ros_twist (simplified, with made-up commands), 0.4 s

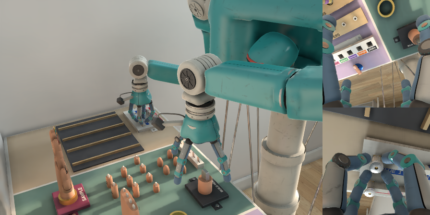R 99 -515 37, 1 0 -100, -81 -59 -1, 26, tips 0 -19 123, 20 0 124, 0 20 124, -19 0 123. L 350 -46 211, 0 0 -100, 0 -100 0, 126, tips 0 73 123, 73 0 123, 0 -73 123, -73 0 123. Base. Camera 817 310 666, -62 -62 -47, -69 72 -4

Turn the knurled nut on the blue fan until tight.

right_twist: {linear: {x: 0.000, y: 0.001, z: 0.005}, angular: {x: 0.00, y: 0.00, z: 1.48}}
right_gripper: {position: 0.025}
right_thumb: {thumb_x: 0.000, thumb_y: 0.000, thumb_z: 0.000}
right_index: {index_x: -0.004, index_y: 0.000, index_z: 0.000}
right_middle: {middle_x: 0.000, middle_y: -0.004, middle_z: 0.000}
right_ring: {ring_x: 0.000, ring_y: 0.000, ring_z: 0.000}
left_twist: {linear: {x: 0.000, y: 0.000, z: 0.000}, angular: {x: 0.00, y: 0.00, z: 0.00}}
left_gripper: {position: 0.126}
left_thumb: {thumb_x: 0.000, thumb_y: 0.000, thumb_z: 0.000}
left_index: {index_x: 0.000, index_y: 0.000, index_z: 0.000}
left_middle: {middle_x: 0.000, middle_y: 0.000, middle_z: 0.000}
left_ring: {ring_x: 0.000, ring_y: 0.000, ring_z: 0.000}
cmd_vel: {linear: {x: 0.000, y: 0.000}, angular: {z: 0.000}}
